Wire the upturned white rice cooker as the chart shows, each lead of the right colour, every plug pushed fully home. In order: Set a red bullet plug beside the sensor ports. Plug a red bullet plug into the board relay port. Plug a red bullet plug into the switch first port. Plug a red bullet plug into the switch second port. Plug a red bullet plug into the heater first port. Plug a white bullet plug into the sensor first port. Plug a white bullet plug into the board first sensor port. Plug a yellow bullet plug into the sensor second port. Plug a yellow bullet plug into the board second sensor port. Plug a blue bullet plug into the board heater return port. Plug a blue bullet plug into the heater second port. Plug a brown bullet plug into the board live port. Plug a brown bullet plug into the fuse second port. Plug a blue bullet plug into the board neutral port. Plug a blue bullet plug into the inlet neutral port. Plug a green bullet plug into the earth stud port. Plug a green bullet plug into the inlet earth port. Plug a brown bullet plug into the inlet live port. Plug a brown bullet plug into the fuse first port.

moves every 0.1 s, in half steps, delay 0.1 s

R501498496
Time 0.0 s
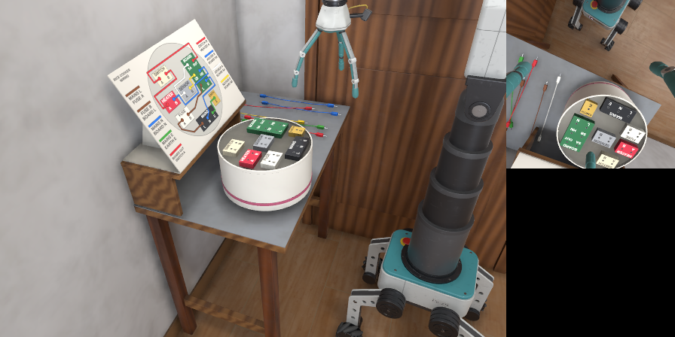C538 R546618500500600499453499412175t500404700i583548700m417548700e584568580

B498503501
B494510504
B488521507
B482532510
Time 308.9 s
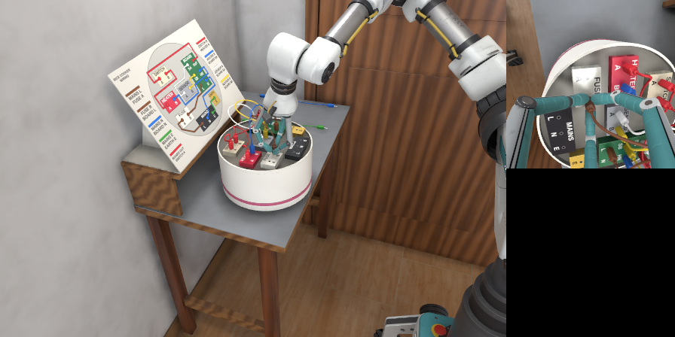C538 R506652469486597518445477581006t500491698i506504697m489506698e589558507

R503498497t500499500i501500500m499500500
R503488497t500498499i501500499m499500499
R503474497t500498499i501501499m498500499
R501464496501500498500e504488493
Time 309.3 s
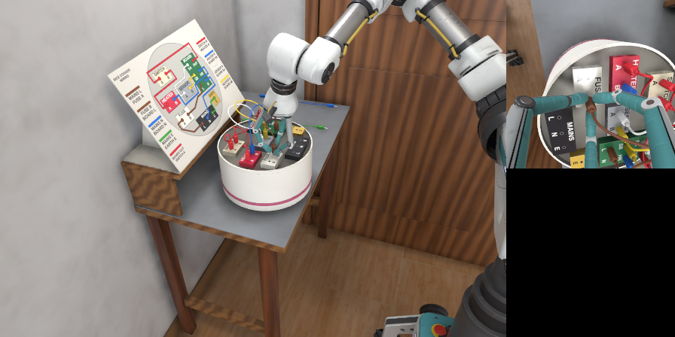C538 R506652469486597518445477581011t500489698i508505698m487508699e589558507

R503462497t500498502i504502502m501499501e505486491
R505470497501502496500
R505478497t500502501i504502502m502499501
R504490499t500505500m504498500
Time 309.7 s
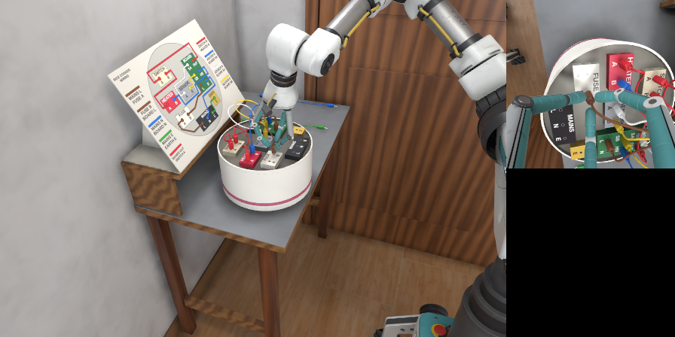C538 R507646469487598518445478581016t500486699i512507699m486508699e591555505

R503496499501500498500t500505500m504498500
R503502499t500505500m504498500
R503504497t500505500m504498500
R503508497t500505500m504498500
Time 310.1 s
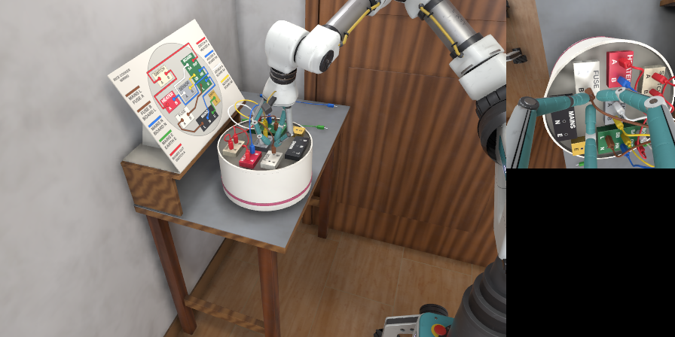C538 R507645469488598518445478581010t500492699i514508700m491505699e591555505

R501512496t500504500m504497500
R501518496t500502500m504497500
R501522498t500502499i496497498m504497498
R501522498t500513494i481489492m519488490
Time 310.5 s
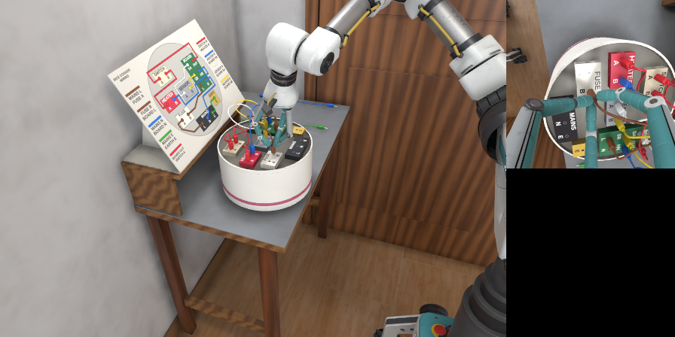C538 R507646469488598518445478581005t500497699i514508700m493505700e590555505

R500520500t500525488i467481483m533479481
R498516499t500530484i464480479m539475475
Ri465482480m538474475
Ri466483481
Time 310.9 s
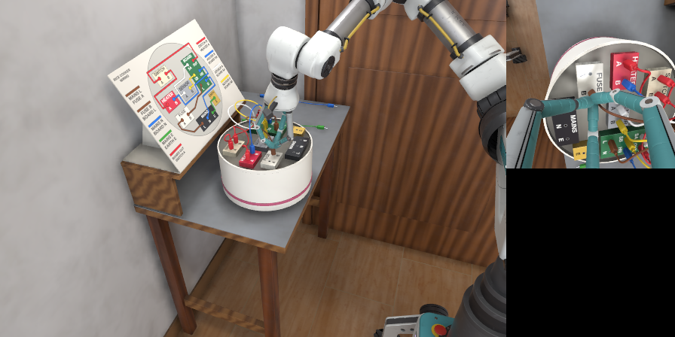C538 R508648469488598519445478581000t500500697i506501696m498506698e590556505

Rt500489503i503505504m491499503
R496504499t500487502i505506504m487500503
R496496499t500490502i503505503m488499503
R498492499t500491501i509509504m485504503
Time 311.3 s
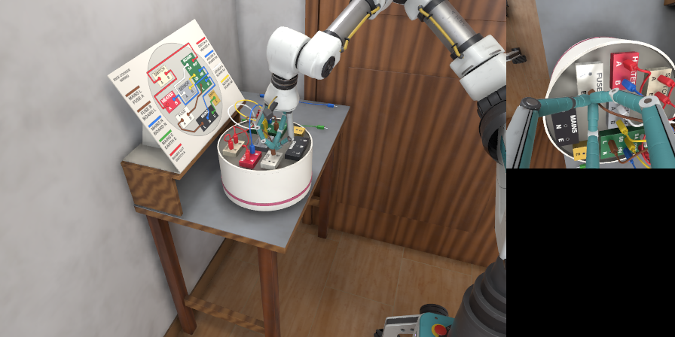C538 R508648469488598518445478581002t500492699i507500697m495505698e590556505

R500486500t500493500i513511503m489505501
R502482501t500494500i513511503m496503500
R503478499i504503500m501501499
Ri499498499
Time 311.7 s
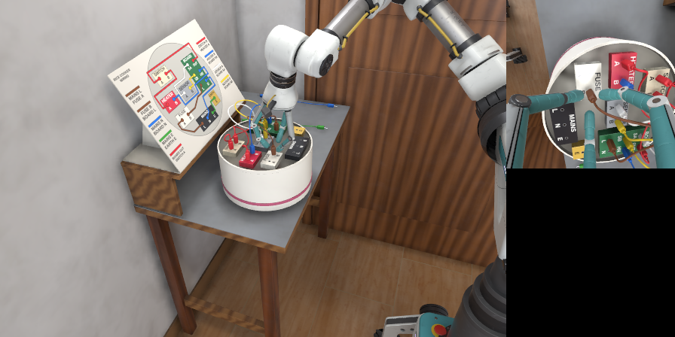C538 R507647469488598518445479581028t500482699i518512700m481510700e590556506

R501490498i497497499
Rm501500500
hold
hold
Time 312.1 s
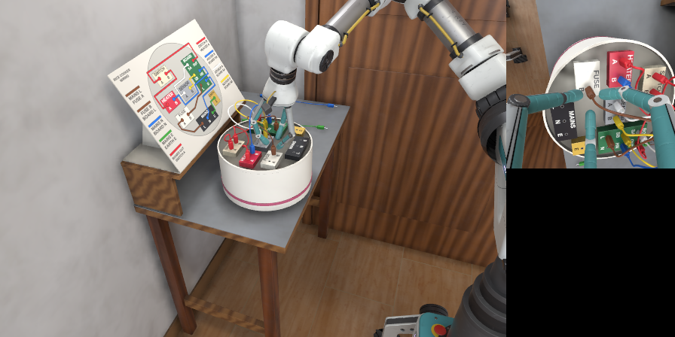C538 R507645469488598518445478581026t500481699i517510699m483510699e590555505

R504470495
R506438494500498500500e515480492
R509394492502494501500e527466488
R513370500504486501500e534464488
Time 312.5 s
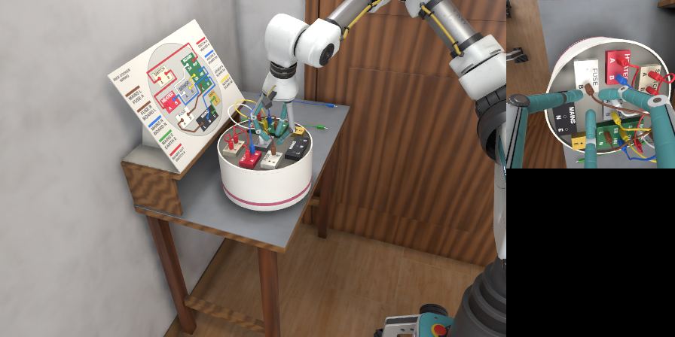C538 R508640469488598518445478581026t500481699i517510699m483510699e591554505

R513376532506472500500e544478508
R512402576511458498500
R513438618516446497500
R515468644520438496500e562544572
